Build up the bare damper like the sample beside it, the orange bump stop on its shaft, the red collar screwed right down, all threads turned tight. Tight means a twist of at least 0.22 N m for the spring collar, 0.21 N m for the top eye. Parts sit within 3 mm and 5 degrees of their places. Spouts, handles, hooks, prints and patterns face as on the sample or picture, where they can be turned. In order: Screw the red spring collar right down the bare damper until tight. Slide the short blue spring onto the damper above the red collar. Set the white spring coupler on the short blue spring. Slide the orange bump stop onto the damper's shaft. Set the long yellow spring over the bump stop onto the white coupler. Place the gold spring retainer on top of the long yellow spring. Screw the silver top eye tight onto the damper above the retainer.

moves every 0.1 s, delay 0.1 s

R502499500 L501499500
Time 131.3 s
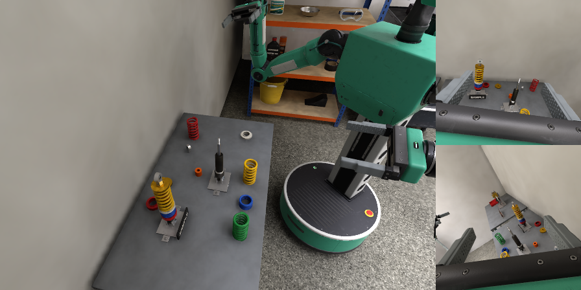C545 R513582504456513411417531546110e556665566 L564592345411513543543498590110e662663329

B503503500
B511511500
B521521500
B531530500
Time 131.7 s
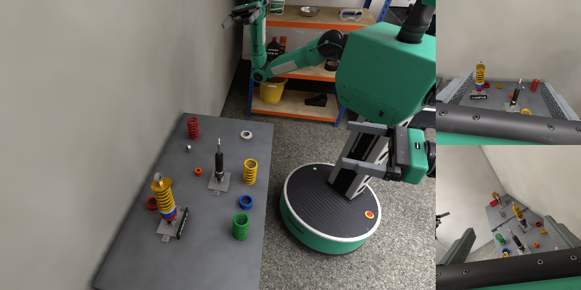C545 R513582501456512411417531546110e556665564 L563591342411513543543498590110e661663326

L501502495 B538537500
B541541500
B541541500
B538538500
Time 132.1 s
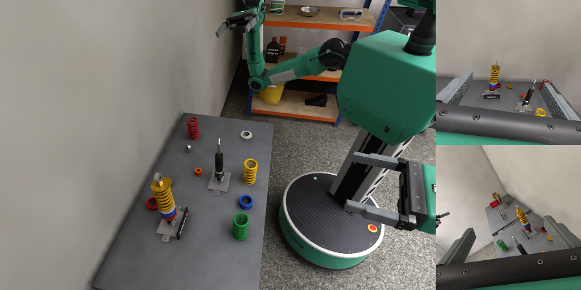C545 R507582477456513411417531546110e551665543 L557592318411513543543497590110e657663305

B532532500
B524525501
B515515501
hold
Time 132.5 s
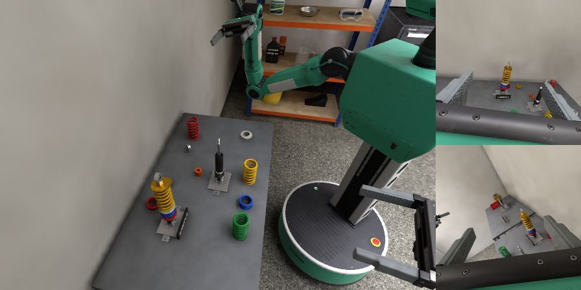C545 R503582458456513411417531546110e546665523 L554593300411513543543497590110e652663286

hold
hold
hold
hold
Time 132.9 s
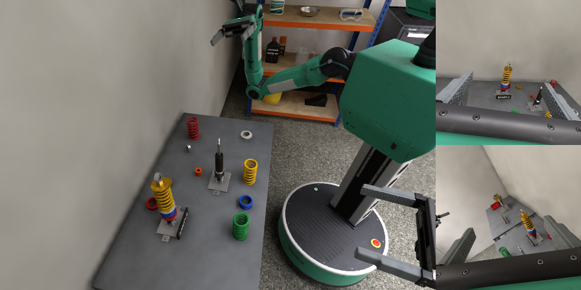C545 R503582460456512411416531546110e546665521 L554592301411513543543498590110e652663284

hold
hold
hold
R501498500 L501498500
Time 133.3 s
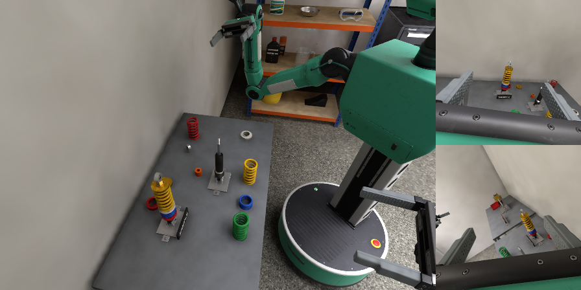C545 R503582459456513411416531546110e546665521 L553592300411513543543497590110e652663284

R501492500e500493500 L501493500e499493500
R501484500e500485500 L501484500e499485500
R502476500e499478501 L502476500e498478500
R502473500e498474502 L502473500e498476499
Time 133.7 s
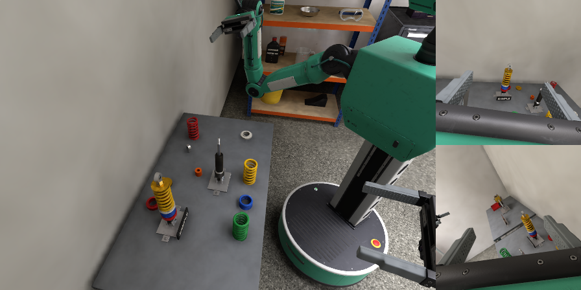C545 R503577459456513411416531546110e545661521 L553587300411513543543498590110e651660284

R502475500e498476501 L502475500e498476499
R502479500e500480500 L501479500e499479500
R501481500e501482499 L501481500e500481501
R501485500e503486496 L502485500e502485503
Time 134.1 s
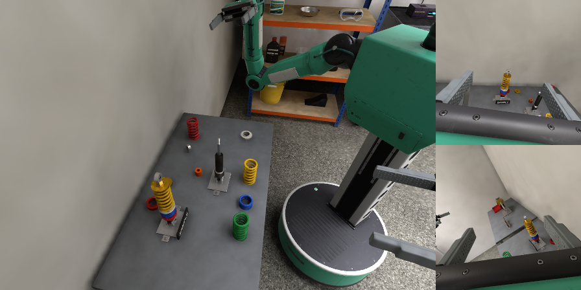C545 R503567459456513411417531546110e545651522 L553577300411513543543497590110e651650283

hold
hold
hold
hold
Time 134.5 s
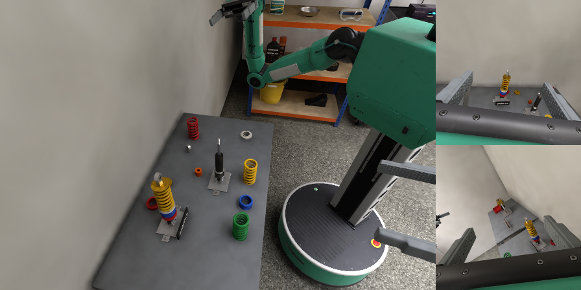C545 R503564459456513411417531546110e546647521 L553575300411513543543497590110e652646284

hold
R500503497501500500468
R496511493502501500500
R490522487503501501500
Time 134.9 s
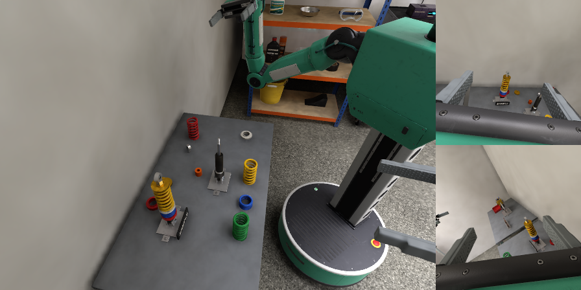C545 R502566458456514411417530546096e546648521 L553575300411513543543498590110e652646284

R485531482504501501500
R481538478505502500500
R479542476506502500500
R479542476507501500500
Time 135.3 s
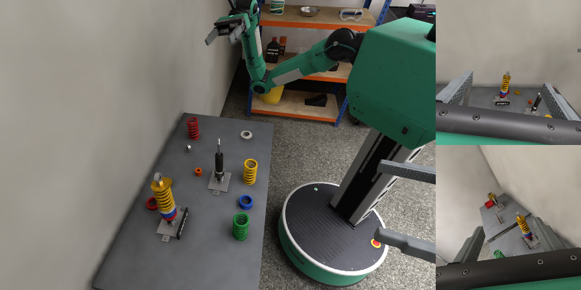C545 R494581449454519414418527550078e550654518 L553575300411513543543497590110e652646284

R479542476507501500500e508514490
R479543475506502500500
R479543475506502500500
R479543476506501499500
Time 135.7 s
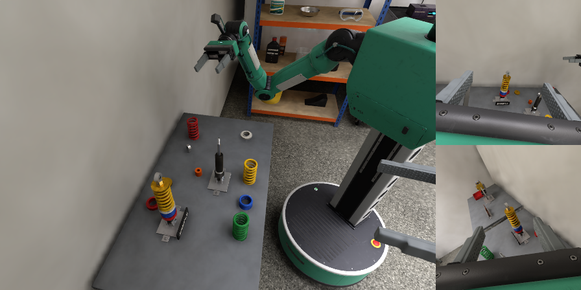C545 R484600438452528417419521554078e554661514 L553575300411513543543497590110e652646284

R479542476506501499500
R479542476507502500500e500509486
R479543475507502500500
R478543475506501499500
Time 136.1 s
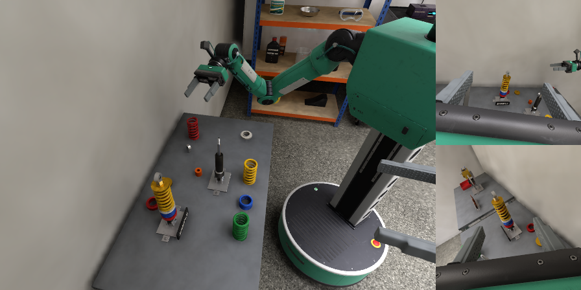C545 R475620427451536421420516558078e556665510 L553575300411513543543498590110e652646284

R478543476506501499500
R478542476506501499500
R478542475506501499500e495506477
R478542476506501499500
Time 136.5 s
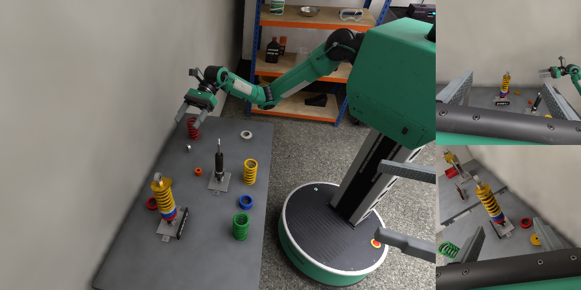C545 R465640415451544425421512560078e555667503 L553575300411513543543498590110e652646284

R478542475506501499500
R478543476506501499500
R478543476506501499500 L501499501
R478543476506501499500
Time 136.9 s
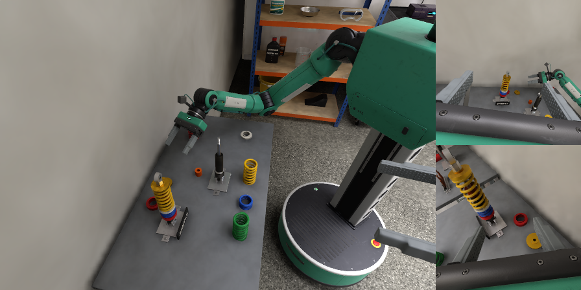C545 R455659404451552430421507561078e552669493 L553575300411513543543497590110e652646284

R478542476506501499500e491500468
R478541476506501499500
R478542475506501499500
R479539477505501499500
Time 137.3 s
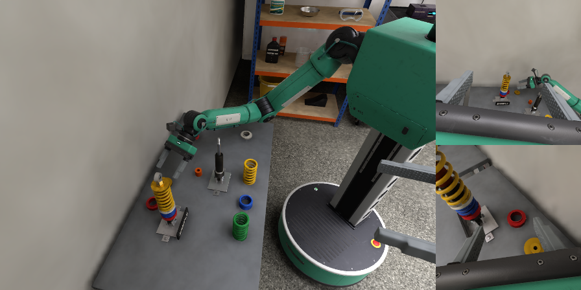C545 R446679393451559436422503562078e549669481 L553575300411513543543497590110e652646284

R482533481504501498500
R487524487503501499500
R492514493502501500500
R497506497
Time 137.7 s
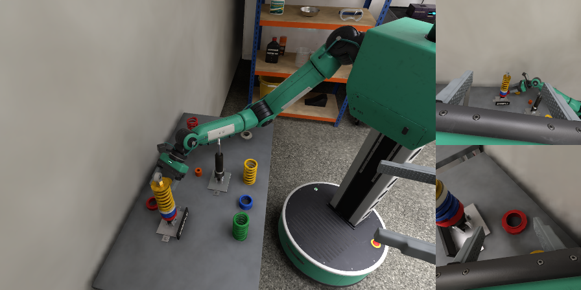C545 R439693385451564440422500563078e544666470 L553575299411513543543497590110e652646284

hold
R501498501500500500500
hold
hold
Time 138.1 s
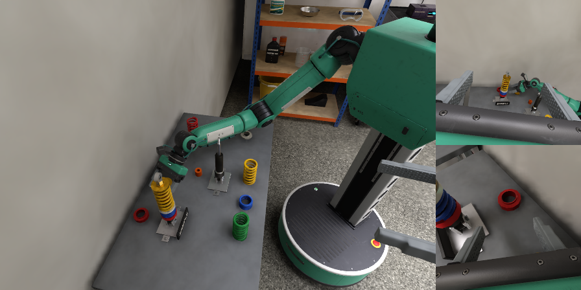C545 R439693385451564441422500563078e544665468 L553575300411513543543497590110e652646284

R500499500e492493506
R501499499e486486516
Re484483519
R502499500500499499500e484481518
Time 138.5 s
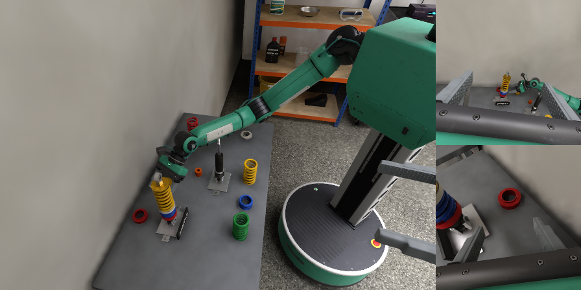C545 R438693384451564441423500563078e541663472 L553575299411513543543497590110e652646284

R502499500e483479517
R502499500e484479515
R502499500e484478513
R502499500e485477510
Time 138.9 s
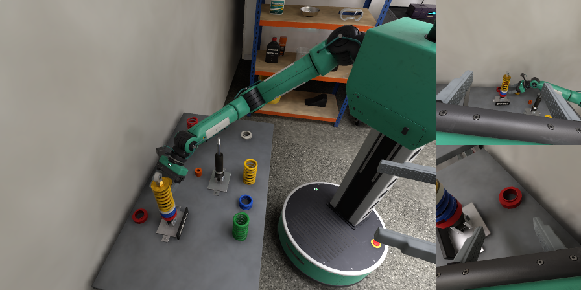C545 R438693385451564441423500563078e534654480 L553575300411513543543497590110e652646284

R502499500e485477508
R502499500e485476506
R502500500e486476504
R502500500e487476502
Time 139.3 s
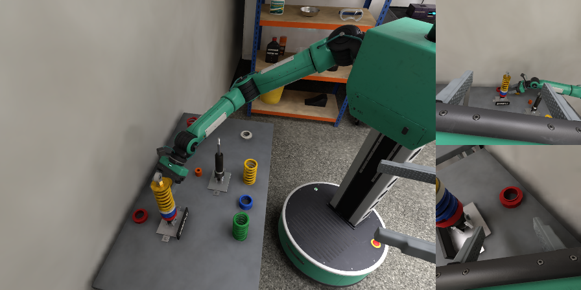C545 R438693385451564441423500564078e528644485 L553575300411513543543497590110e652646284

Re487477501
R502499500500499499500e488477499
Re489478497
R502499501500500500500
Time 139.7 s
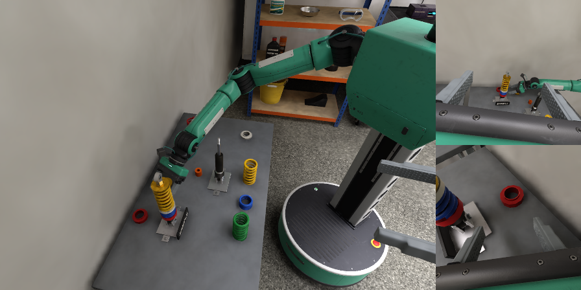C545 R438694385452564441422500563078e522634487 L553575300411513543543497590110e652646284

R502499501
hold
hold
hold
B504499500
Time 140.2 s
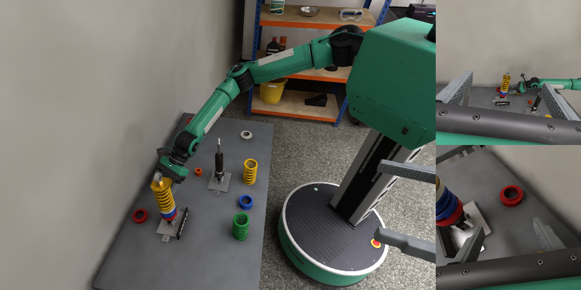C545 R438693385451564441423500563078e521631487 L553575300411513543543497590110e652646284

B514498500
B525497500
B528497500
B522497500
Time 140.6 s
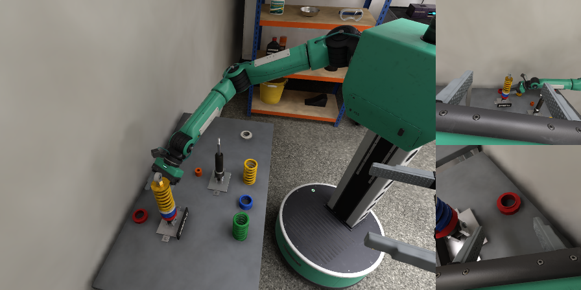C545 R432693382451564441423500563078e516631484 L547574297411513543543498590110e646646282

hold
hold
hold
hold
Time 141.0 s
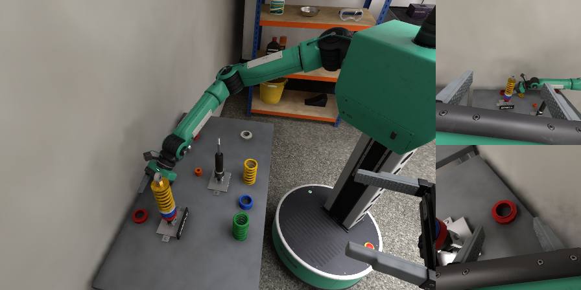C545 R428693380451564440422500563078e511631483 L544574296411513543543498590110e641646279

hold
hold
hold
hold
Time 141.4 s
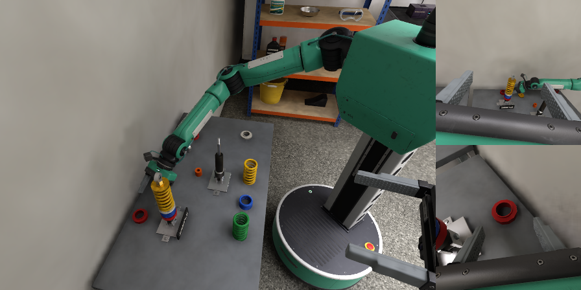C545 R428694380452564441423500563078e511631482 L542575295411513543543497590110e641646279

hold
hold
R499499496500501500492
R498500491500503500500
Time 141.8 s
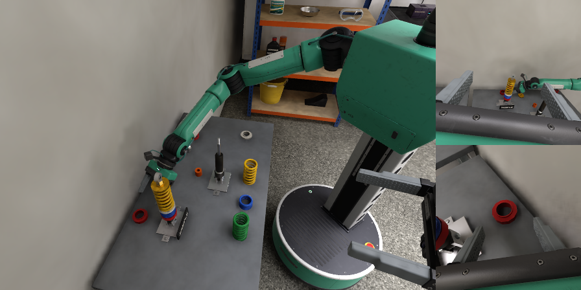C545 R428693380451564441423500563078e511631482 L543575295411513543543497590110e641646279

R495502485500504500500
R492506482500504500500
R491509482500503500500
R491512487
